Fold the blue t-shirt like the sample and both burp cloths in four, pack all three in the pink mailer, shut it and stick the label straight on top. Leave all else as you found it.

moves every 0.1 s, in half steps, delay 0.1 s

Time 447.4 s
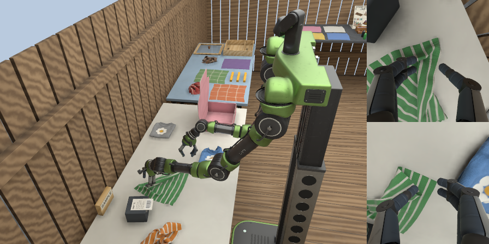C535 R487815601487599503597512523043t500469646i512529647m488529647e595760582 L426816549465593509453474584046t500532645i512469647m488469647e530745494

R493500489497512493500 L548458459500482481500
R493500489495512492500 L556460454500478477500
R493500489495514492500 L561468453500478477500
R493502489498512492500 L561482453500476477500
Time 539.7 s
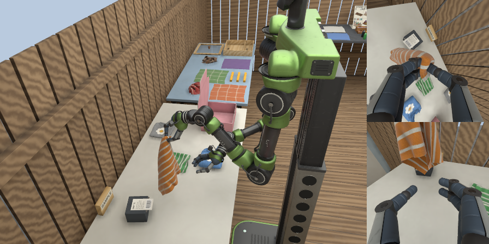C535 R499782534409534478476500597043t500470646i512530647m488529647e623733586 L466720525438579500444456570000t500504642i512492644m488493644e570735476

R454504484498514515500
R454506484498516515500
R453506485496514514500
R453506488497512512500
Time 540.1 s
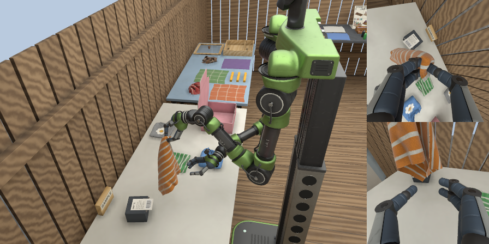C535 R491783532405526485485500599043t500470646i512530647m488529647e615734585 L466720525438579500444456570000t500504642i512492644m488493644e570735476

R452506490499510509500
R451506492
R451504492
R452504494
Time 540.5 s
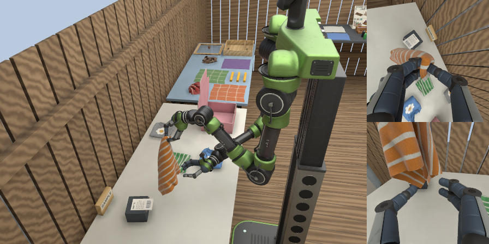C535 R484784530403521490490500599043t500470646i512530647m488529647e609735582 L466720525438579500444456570000t500504642i512492644m488493644e570735476

R454504495
R460504497
R466502498
hold
